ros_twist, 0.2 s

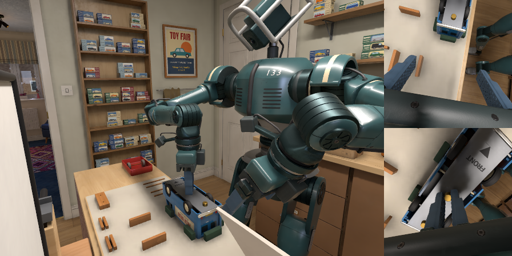R 422 -6 95, 0 0 -100, -74 -67 0, 11. L 447 211 163, -7 -56 -82, -99 13 0, 100. Base. Camera 773 432 390, -63 -75 -21, -76 64 -2

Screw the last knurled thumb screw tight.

right_twist: {linear: {x: 0.000, y: 0.000, z: 0.000}, angular: {x: 0.00, y: 0.00, z: 0.00}}
right_gripper: {position: 0.027}
left_twist: {linear: {x: 0.000, y: 0.000, z: 0.000}, angular: {x: 0.00, y: 0.00, z: 0.00}}
left_gripper: {position: 0.100}
cmd_vel: {linear: {x: 0.000, y: 0.000}, angular: {z: 0.00}}
